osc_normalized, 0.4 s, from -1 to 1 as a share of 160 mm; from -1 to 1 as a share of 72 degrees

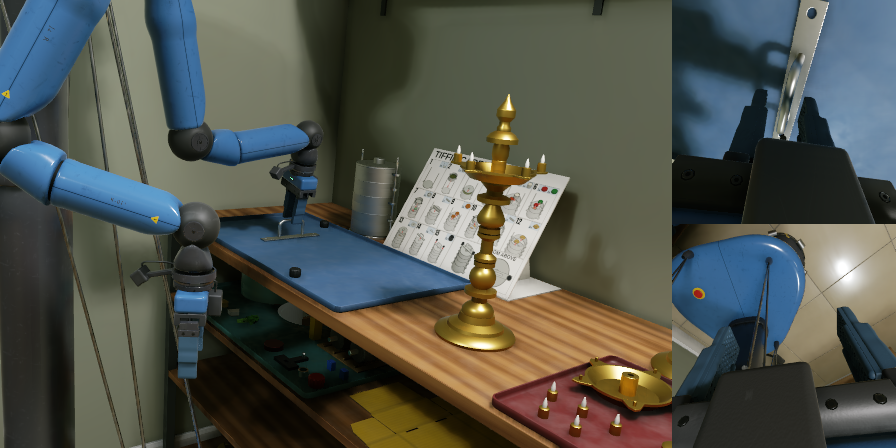R 190 -216 815, 0 0 -100, 0 -100 0, 94. L 380 453 903, -10 17 -98, 49 -85 -20, 32. Base. Camera 280 -1242 1308, 12 96 -24, 99 -11 8

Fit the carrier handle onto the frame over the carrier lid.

[0.000, 0.000, 0.000, 0.000, 0.000, 0.000, -1.00, -0.002, -0.002, -0.047, 0.004, -0.002, 0.000, 0.33, 0.000, 0.000, 0.000]
